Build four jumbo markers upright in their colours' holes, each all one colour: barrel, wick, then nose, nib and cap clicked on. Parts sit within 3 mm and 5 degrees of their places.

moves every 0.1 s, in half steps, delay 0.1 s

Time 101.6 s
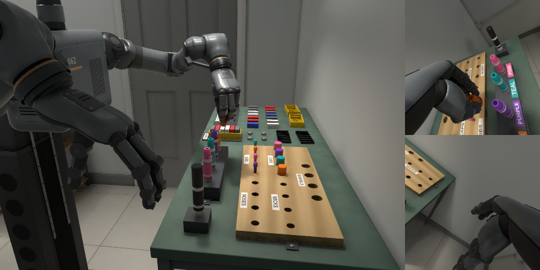C520 R471552335499600500598501483096t517487622i529606623m506607625r482607621e379560346 L515567463501600497472503596008t517466623i525441624m506442624r487458557e471542563

L482528580501508502500
L489536553501506502500
L495536526t502482493i499510496r500499500
L500524507500502500500t501484495i499509497m500508497
L501508502t501486496i499508497m500507497
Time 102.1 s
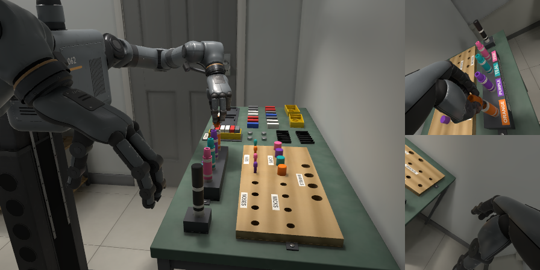C520 R471552335499600500598501483096t517487622i529606623m506607625r482607621e379560346 L511575478500600497477503597009t517466623i525441624m506442624r486457557e457538576

hold
hold
L499504498502500503500
L500508496503500505500
L501516497
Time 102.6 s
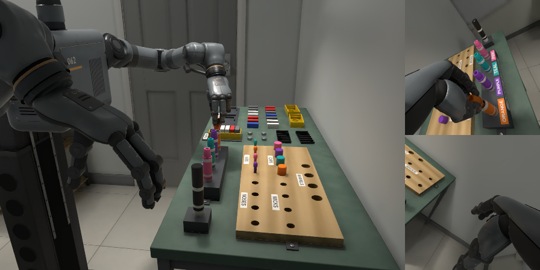C520 R471552335499600500598501483096t517487622i529606623m506607625r482607621e378560346 L511575478498600498478502597009t517467623i525441624m506442624r486457557e457539575

L500524500501500502500
L498528501
L498528501
L498530501t502484494m500508496
L498536501t502482493i499509497m500509496
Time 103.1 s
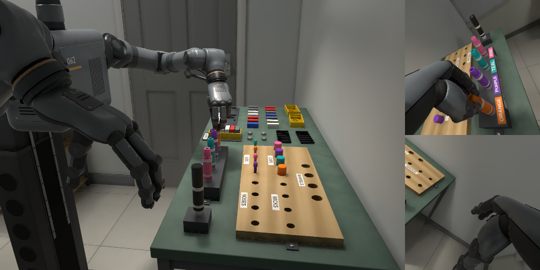C520 R471552335500600500598500483096t517487622i529606623m506607625r482607621e378560346 L511580477498600498478501597009t517467623i525442624m506443623r486457557e458541575

L499536503t503478492i499510497
Lt503476491i499509497
L499522505
L499508505
L498500504
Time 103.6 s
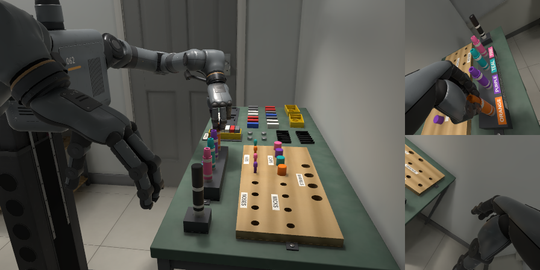C520 R471552335500600500598500483096t517487622i529606623m506607625r482607621e378561346 L511581477499600498478502598009t516468623i524443624m506443622r486457557e457542575

L499494503
L499492503
L498494501t502481493
Lt502485495i499507497m500507497
hold
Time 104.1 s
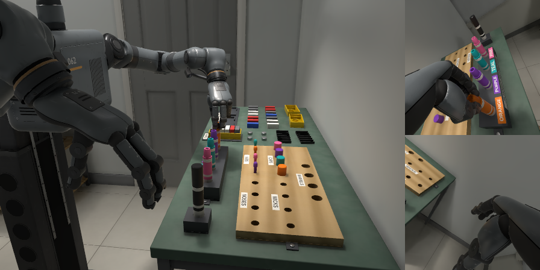C520 R471552335499600500598501483096t517487622i529606623m506607625r482607621e379560346 L511579477497600499478501597009t517467623i525442624m506443623r486457557e458541575

Lt501489497i500506498m500505498
L498502501t500496499i500502500m500502500
L500504500t500500499i500499500m500499500
Lt500501500i500499500m500498500
L500496500t500501500i500498500m500498500e503490501
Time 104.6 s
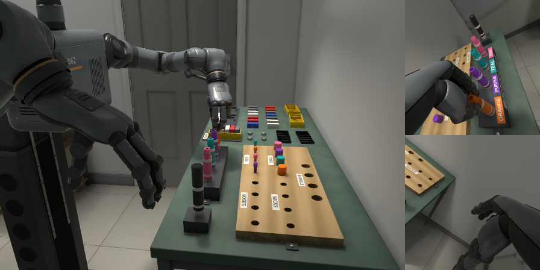C520 R471552335499600500598501483096t517487622i529606623m506607625r482607621e379560346 L511580477497600499478501597012t516469623i525440624m506442623r486457557e458541575

L500480500t500502500i500498500m500497500
L502464499500498500500t500504500i501494500m500494500r500501501
L516452488500494500500m500494501r500501505
L535454477500490500500m500495501r500503507
L561482462502486499500i500498500m500497501r500502507
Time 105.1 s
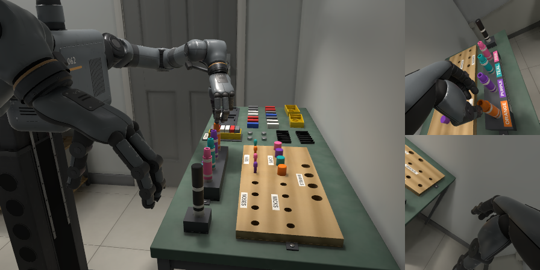C520 R471552335499600500598501483096t517487622i529606623m506607625r482607621e379560346 L514572476497600499475501597022t516473623i525434624m506435624r487458560e460538574

L577516450502484499500r500501505
L581540448501484497500
L574556452501482497500
L562568459501484497500
L549572469501486497500
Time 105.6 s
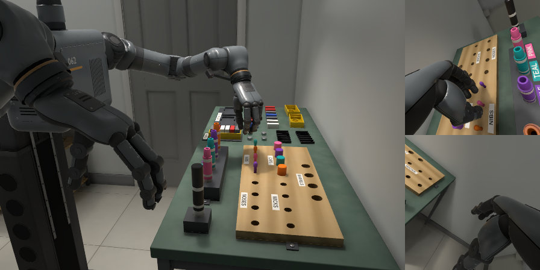C520 R471552335499600500598501482096t517487622i529606623m506607625r482607621e379560346 L533580463498600500460499592025t516474623i525433624m506433624r487460566e474545559

L531566482499488498500
L516550491498490497500
L505528497
L500510500
hold
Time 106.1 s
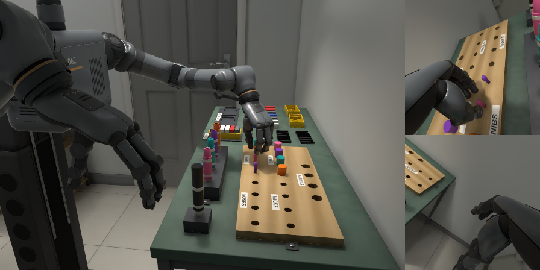C520 R471552335499600500598501483096t517487622i529606623m506607625r482607621e379560346 L539592459499600500453500588025t516474623i525433624m506433624r487460566e476552552

hold
L500514500t500498500i500501500m500502500
L501526502502500499500t500496500i500503500m500504500
L498526501i500503500m500504500
L498518501t500497500i500504500m500504500
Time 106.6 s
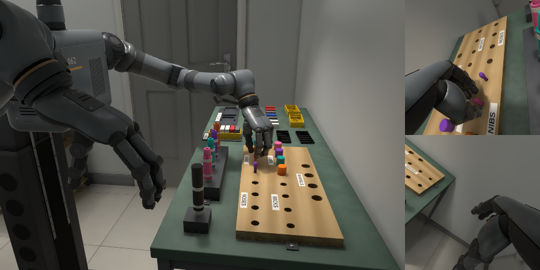C520 R471552335499600500598501483096t517487622i529606623m506607625r482607621e379560346 L539596459500600500453499588020t516471623i525435624m506436624r487460566e475553552

L500510500t500497500i500504500m500504500
Li500504500m500505500
Lt500497500i500504500m500505500
L500500500t500497500i500504500m500505500
Lt500497500i500504500m500505500
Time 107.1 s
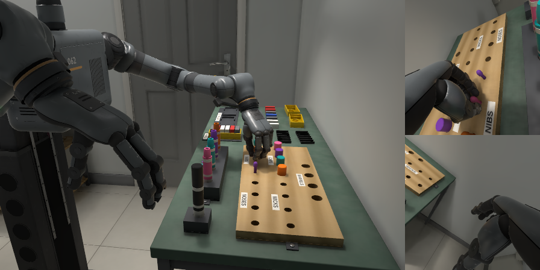C520 R471552335499600500598501483096t517487622i529606623m506607625r482607621e379560346 L539598459500600500453499588009t516467623i525441624m506443624r487460566e475554552

Lt500497500i500504500m500505500
Lt500501500i500501500m500501500
L498498501t501497499i500501499m500501499
L498490501t501492498i500502499m500502498r500500498
L500478500t501489497i500504499m500504498r500500497
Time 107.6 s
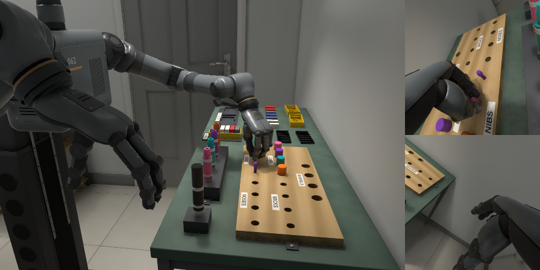C520 R471552335499600500598501483096t517487622i529606623m506607625r482607621e379560346 L539598459500600500453499588005t517466623i524443624m506446624r487460566e475554552

L500462500t501491497r500500497
L499448498i499506498m500505498r500500497
L488434488r500500497
L472426477r500500497
L457424462498500501500t501492498r500500497
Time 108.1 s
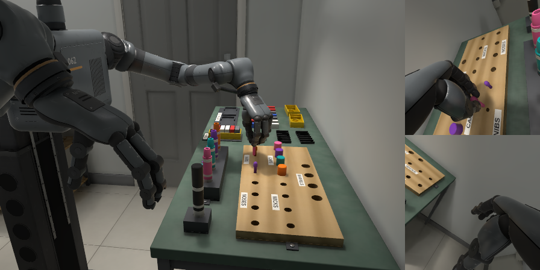C520 R471552335499600500598501483096t517487622i529606623m506607625r482607621e379560346 L538584457500600500453500588002t517464623i524443624m506447624r487460561e477550553

L443430450
L435438441m500503499r500499498e520482479
L431446438500500500500
L428452436
L427460434497500499500m500504498r500499499
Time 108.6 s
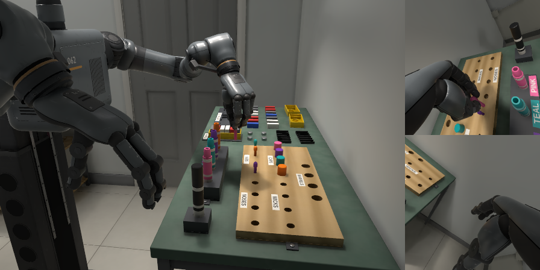C520 R471552335499600500598501483096t517487622i529606623m506607625r482607621e378560346 L521566443500600499453500588002t517464623i524443624m506447624r487459558e482545548

L427470434
L431480438
L448498454
L467514471
L485514486
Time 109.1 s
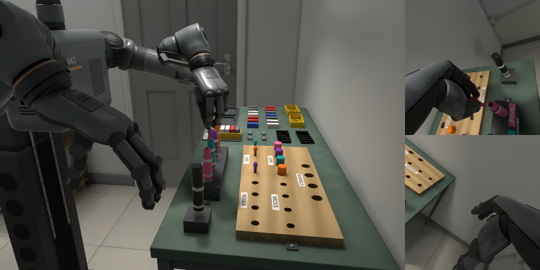C520 R471552335499600500598501483096t517487622i529606623m506607625r482607621e378560346 L504562427501600499453502588002t517464623i524443624m506447624r487458557e487545536

hold
hold
hold
L500506500
L502512499499500503500
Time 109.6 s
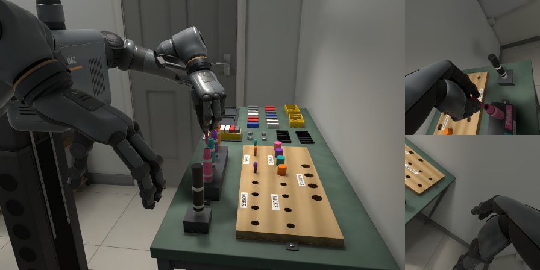C520 R471552335499600500598501483096t517487622i529606623m506607625r482607621e378560346 L503563426500600498453502588002t517464623i524443624m506447624r487458557e487546534

L502520499
L500526500
L501532502
L501534502
L500532500
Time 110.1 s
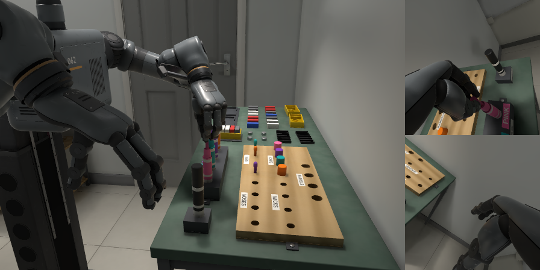C520 R471552335499600500598501483096t517487622i529606623m506607625r482607621e378560346 L503570426499600498453501588002t517464623i524443624m506447624r487458557e485549535

L500526500
L500514500
hold
hold
Lt500496499i500503499m500501499
L500498500t499500500i500501500m500501500
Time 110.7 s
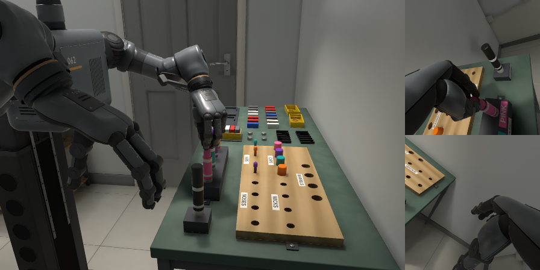C520 R471552335499600500598501483096t517487622i529606623m506607625r482607621e378560346 L503574426499600498453502588002t517464623i524443624m506447624r487458557e484551536

L500496500t500501500i500499500m500499500
L500490500t500501500i500498500m500498500
L498476501t500502500i500497500m500498500
L503464505t500503500i500497500m500497500
L518470527500498500500t500508500i501492500m500488500r500501504
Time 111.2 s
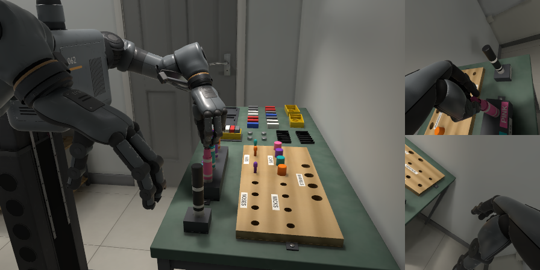C520 R471552335499600500598501483096t517487622i529606623m506607625r482607621e378560346 L503571426499600498453501588008t516467623i525440625m506444624r487458557e485549536

L533484553500494500500r500501505
L547498572500492500500r500501505
L554510584500490500500r500501505
L558516587501490502500r500501504
L557520585503490501500r500500503e468486560
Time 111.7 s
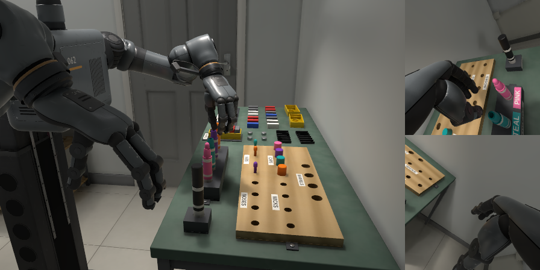C520 R471552335499600500598501483096t517487622i529606623m506607625r482607621e378560346 L513569441499600498448502585024t516474623i525433625m506433624r487460563e481548547

L556524583502490499500
L556526583502490499500r500500501
L557528585502490499500
L554532584500490500500
L553536583500492500500
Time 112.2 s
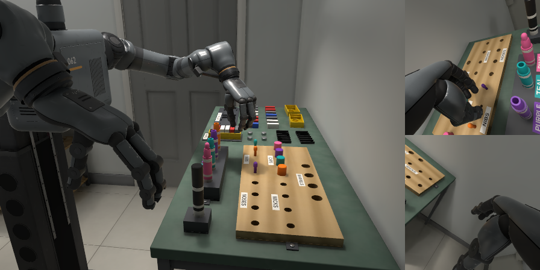C520 R471552335499600500598501483096t517487622i529606623m506607625r482607621e379560346 L528575464499600499440501580025t516474623i525433625m506433624r487460566e471545562

L554538580502492499500
L550544573503490501500
L543550565503490501500
L529548546502494499500
L515540526500496500500
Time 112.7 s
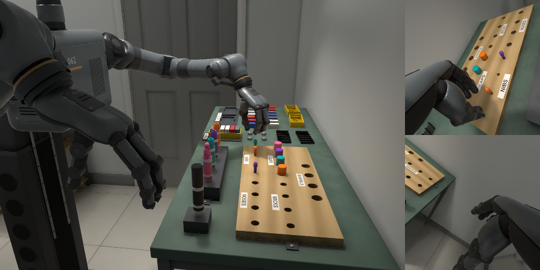C520 R471552335499600500598501483096t517487622i529606623m506607625r482607621e379560346 L542587485499600500433499575025t516474623i525433625m506433624r487460566e464545568

L505522509
hold
hold
hold
hold
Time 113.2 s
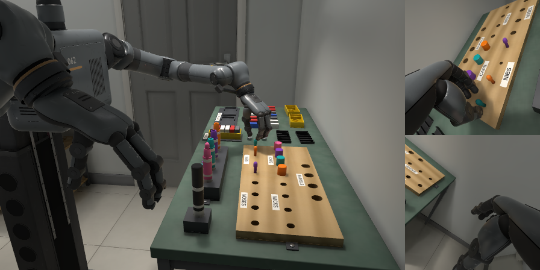C520 R471552335499600500598501483096t517487622i529606623m506607625r482607621e379560346 L544593489499600500432499573025t516474623i525433625m506433624r487460566e463547569

hold
L502514499501498497500t501496500i500505500m500505500
L500526500
L498526501500500500500i499505500m500505500
L500518500t500497500i499505500m500505500
L500510500i499505500m500505500
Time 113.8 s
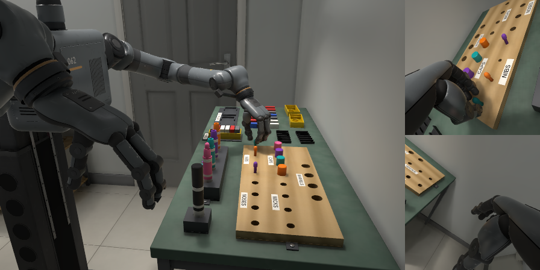C520 R471552335499600500598501483096t517487622i529606623m506607625r482607621e378560346 L544597489500600500432500573017t517471623i525437625m506438624r487460566e463548568

L500504500t500497501i499506500m500505500
Lt500497501i499506500m500505500
Lt500496500i499506500m500505500
Lt500494500m500505500
Lt500495499i500503499m500501499
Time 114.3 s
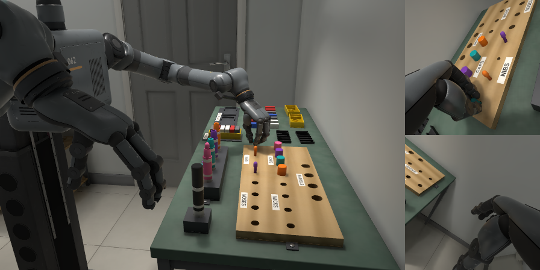C520 R471552335499600500598501483096t517487622i529606623m506607625r482607621e378560346 L544598488500600500432500573006t517467624i524445625m506445625r487460566e463549568

Lt501491497i500504498m500502498r500500498
Lt501488495i500505497m500504497r500500497
L501490502t501489496r500500497
L500476500t501489497i499507498m500506498r500500497
L498460501r500500497
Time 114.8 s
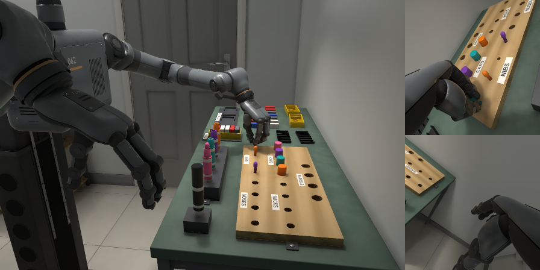C520 R471552335499600500598501483096t517487622i529606623m506607625r482607621e378560346 L544596489500600500432500573003t517465623i524446625m506445624r487460563e463548568

L496450498m500506497r500500497
L484442481500504500500
L471436466500508500500r500499497
L460436451500510500500e512476500
L452434442498512501500
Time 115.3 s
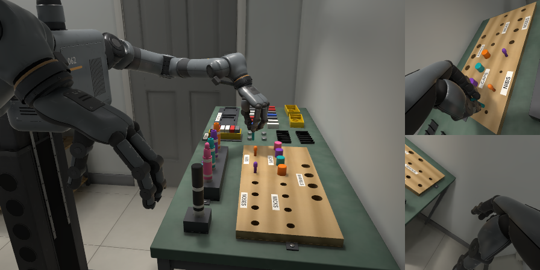C520 R471552335499600500598501483096t517487622i529606623m506607625r482607621e379560346 L541583485500600500434500575003t517465624i524447625m506446624r487460559e464544569

L448440438498512501500r500499498
L445448437500510500500
L442454432500510500500
L441462430498512501500
L439468427498512501500
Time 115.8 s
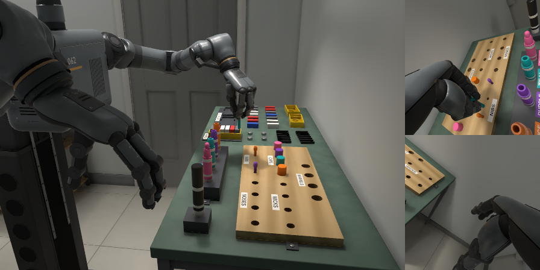C520 R471552335499600500598501483096t517487622i529606623m506607625r482607621e379560346 L526568468500600499442501581003t517465624i524447625m506446624r487458557e470540565

L438476425498512501500
L439486427498510501500
L443494434498510501500
L455502447498508501500
L470506464500506500500
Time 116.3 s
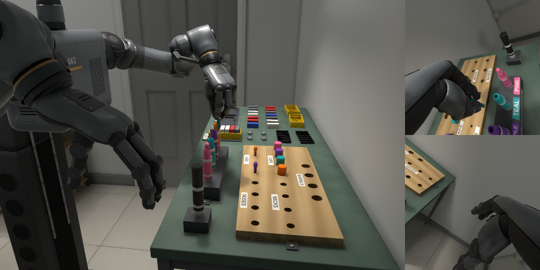C520 R471552335499600500598501483096t517487622i529606623m506607625r482607621e379560346 L510562448500600498451501587003t517465624i524447625m506446624r487458556e478542554

L485504483
L495502496
hold
hold
L499506498503500501500
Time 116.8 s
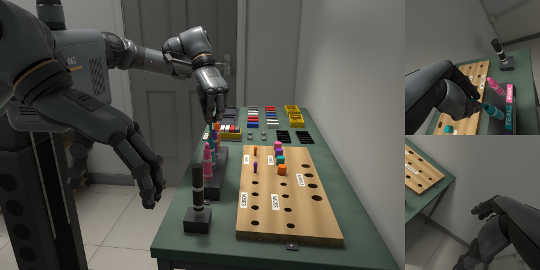C520 R471552335499600500598501483096t517487622i529606623m506607625r482607621e378560346 L506563443500600498453501588003t517465624i524447625m506446624r487458556e480544551

L500512496507500500500
L501520497t503489497r500499500
L500526500
L500532500
L500534500
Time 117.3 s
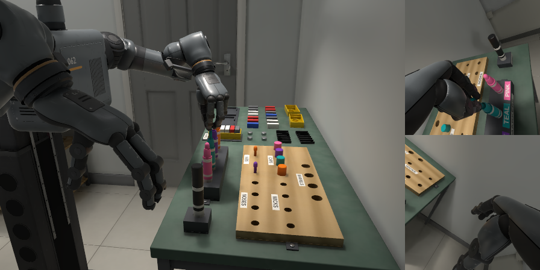C520 R471552335499600500598501483096t517487622i529606623m506607625r482607621e379560346 L505568442499600501453498588003t518465624i524447625m506446624r486457556e481545550

L500532500
L500526500t501492498i500505498m500503499
L500514500
L498504501
hold
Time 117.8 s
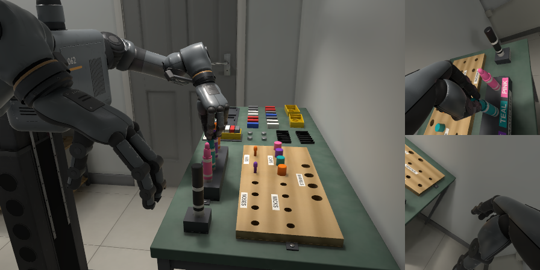C520 R471552335499600500598501483096t517487622i529606623m506607625r482607621e379560346 L506574442500600501453499588003t517466624i524446625m506446624r486457556e479548550

Lt501490497i500506498m500504498
Lt501492498i500505499m500503499
L502500499t500497500i500502500m500501500
Lt500501500i500499500m500499500
L500496500t500501500m500499500
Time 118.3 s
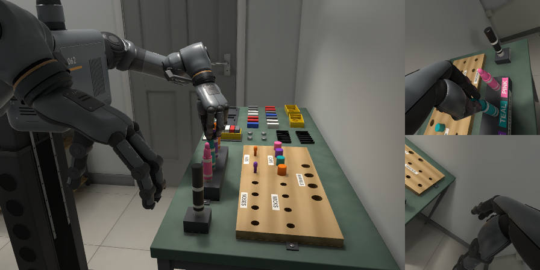C520 R471552335499600500598501483096t517487622i529606623m506607625r482607621e378560346 L506574442500600501453499588005t517467624i524446626m506446625r486457556e479548550

L500490500t500502500i500498500m500498500
L500476500t500502500i500497500m500497500
L504466502t500505499i501492499m500493499r500501502
L527474503500496500500t500508499i501488499m500489500r500501505
L555492503500494500500t500505499r500502506
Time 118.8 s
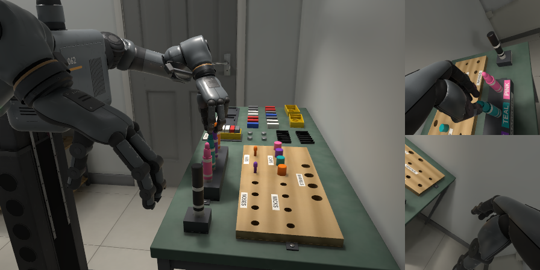C520 R471552335499600500598501483096t517487622i529606623m506607625r482607621e379560346 L507569443500600501453499588014t517471624i525440625m506440624r487458558e480546550

L574516503500494500500t500502500r500502506
L582538505498492501500r500501505
L582552505497492499500
L577560506499492498500r500500502
L563564505499492498500
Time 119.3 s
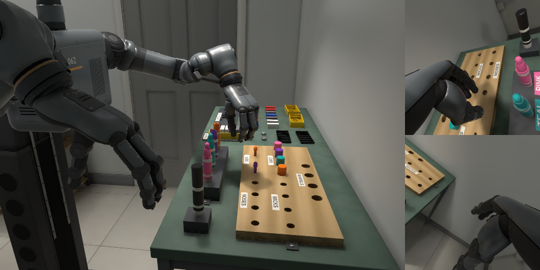C520 R471552335499600500598501483096t517487622i529606623m506607625r482607621e379560346 L527577444499600501447499585026t517474624i525432625m506433625r487460566e481547547

L550568503499492498500e498516489
L532558502499494498500e496516493
L515542503499496498500
L504524500
L500508500
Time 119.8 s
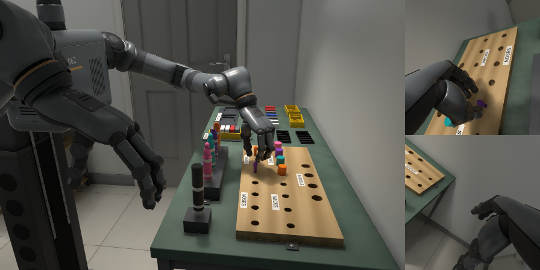C520 R471552335499600500598501483096t517487622i529606623m506607625r482607621e378560346 L537592444499600500442499582026t517474624i525432625m506433625r487460566e481552544

hold
hold
L500512500t500497500i500502500m500503500
L497526499t500495500i500505500m500505500
L497526499t500495500m500505500
L500518500t500496500i500505500m500505500
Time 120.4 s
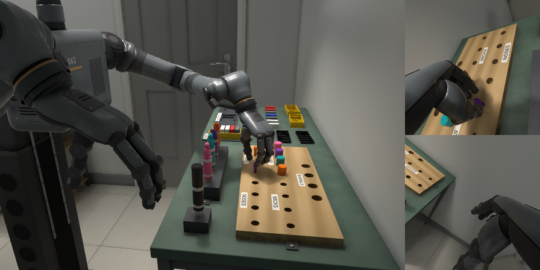C520 R471552335499600500598501483096t517487622i529606623m506607625r482607621e379560346 L537595444499600500442500582021t517472624i525434625m506435625r487460566e480553543

L501510502500498500500t500496500i500505500m500505500
L501504502t500496500i500505500m500505500
Lt500496500i500505500m500505500
Lt500496500i500505500m500505500
Lt500499500i499505500m500506500
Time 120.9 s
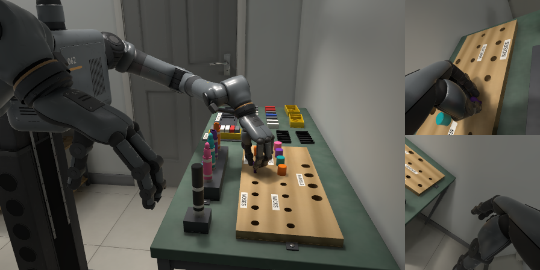C520 R471552335499600500598501483096t517487622i529606623m506607625r482607621e379560346 L537598444499600500442500581007t517466624i525442625m506443625r487460566e480555543

Lt500497499i500502499m500501499
Lt500492497i500502498m500502498r500500498
L498498501t501488496i500503498m500503497r500500497
L498490501i500505499r500500497
L500476500i500506498m500505498r500500497
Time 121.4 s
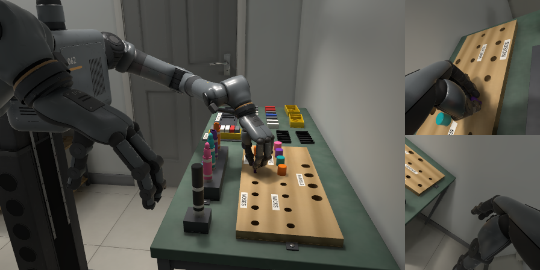C520 R471552335499600500598501483096t517487622i529606623m506607625r482607621e379560346 L537598444499600500442500581003t517464623i524443624m506445624r487460565e480555543

L500462500r500500497
L498450501500502500500r500500497
L490434506500510500500m500504498r500500497
L477422511500518500500
L461418520500522500500r500499498
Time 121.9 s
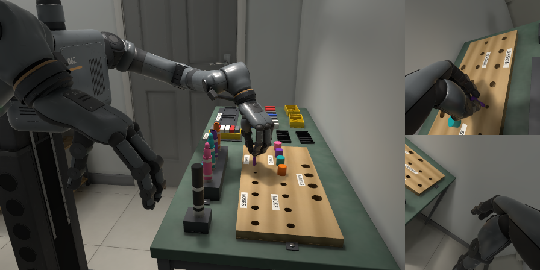C520 R471552335499600500598501483096t517487622i529606623m506607625r482607621e378560346 L536586445500600500444500583003t517463623i524444624m506445624r487460560e481550545

L447420529500524500500
L436426537499524503500
L429436541499524503500r500499499
L425450542501524502500
L426464541501522502500e470470548
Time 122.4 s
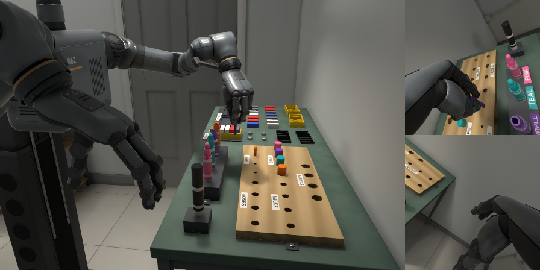C520 R471552335499600500598501483096t517487622i529606623m506607625r482607621e379560346 L521565453500600499464501593003t517463623i524444624m506445624r487459558e478541556

L445492532501518502500r500499499
L467512519499512503500
L486514508499506503500
L497506502
hold
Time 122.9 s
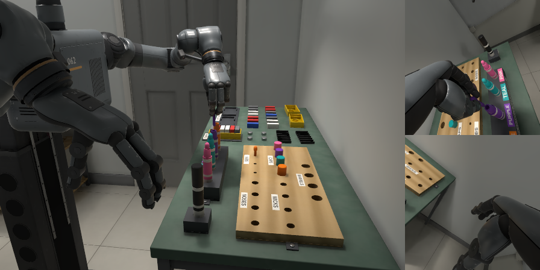C520 R471552335499600500598501483096t517487622i529606623m506607625r482607621e379560346 L509563460499600499477501597003t517463623i524444624m506445624r486457557e471537565

hold
L498506501502500499500
L498514501
L497520499
L500526500
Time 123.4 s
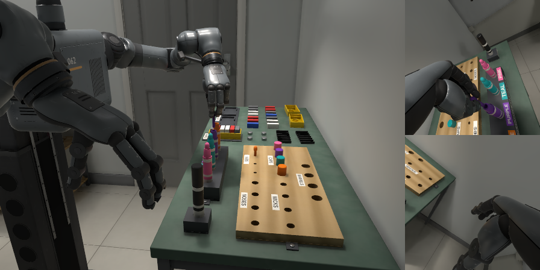C520 R471552335499600500598501483096t517487622i529606623m506607625r482607621e379560346 L508564460499600500477500597003t517463623i524444624m506445624r486457556e471538565

L500532500
L500534500
L500532500
L500526500
L500514500
